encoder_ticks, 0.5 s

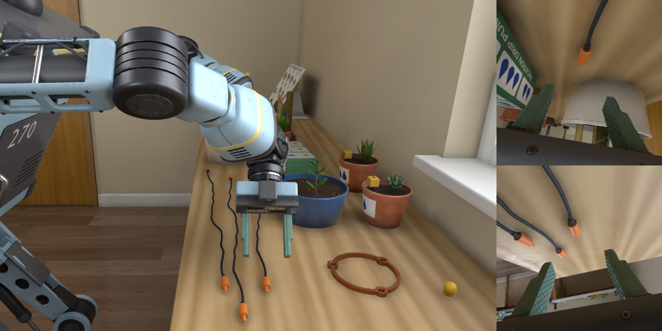R joints 125 5 -128 69 90 -97 -28, 574 -202 66, -2 -70 -71, 100 -3 0, 60. L joints 124 33 -123 79 69 -95 -41, 584 395 67, 0 71 -71, -100 0 0, 60. Torso joints 391. Base. Camera 502 -792 418, 6 95 -32, 100 -5 3
3472,2108,589,2831,3069,940,1725,60,3454,2422,654,2950,2838,968,1581,60,391,0,0,2048

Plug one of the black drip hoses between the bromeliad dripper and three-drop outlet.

3418,2100,579,2797,3038,969,1727,19,3395,2385,655,2900,2815,998,1598,20,391,0,0,2048
